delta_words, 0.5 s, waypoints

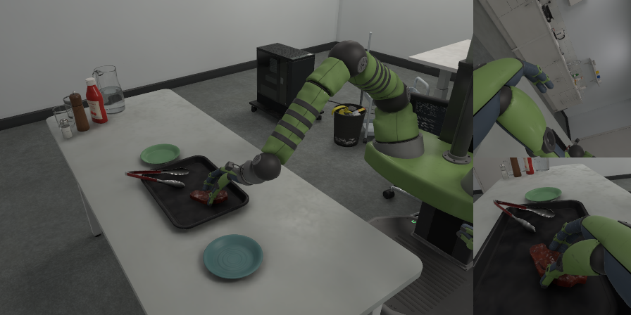R -107 719 949, -58 81 -9, -24 -6 97, 51, tips 16 34 146, 23 99 144, 4 100 145. L 435 464 560, -77 -10 63, 64 -13 76, 118, tips 15 27 141, 23 -110 144, 6 -110 144. Camera 742, -2 51 86, 100 4 0

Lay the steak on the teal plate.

R right 3 up 50 near 10 tipaway 0 close 16t500503500i500499500m499495500 L right 0 tipaway 0
